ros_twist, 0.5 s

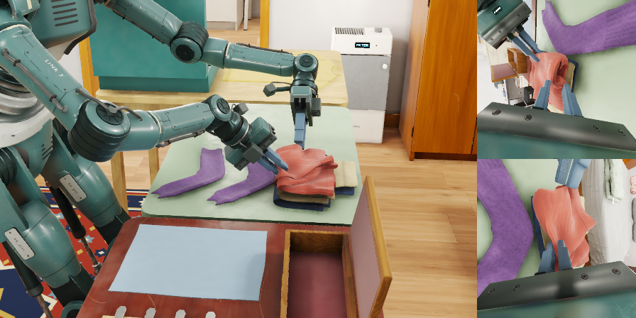R 560 10 795, 65 30 -70, 71 10 70, 8. L 591 128 811, 3 -80 -60, 6 61 -79, 24. Base. Camera 699 -1235 1414, -17 89 -43, 98 18 0

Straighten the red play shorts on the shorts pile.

right_twist: {linear: {x: 0.000, y: 0.000, z: 0.000}, angular: {x: 0.00, y: 0.00, z: 0.00}}
right_gripper: {position: 0.004}
left_twist: {linear: {x: 0.029, y: 0.013, z: 0.015}, angular: {x: 0.43, y: -0.35, z: 0.22}}
left_gripper: {position: 0.024}
cmd_vel: {linear: {x: 0.000, y: 0.000}, angular: {z: 0.000}}
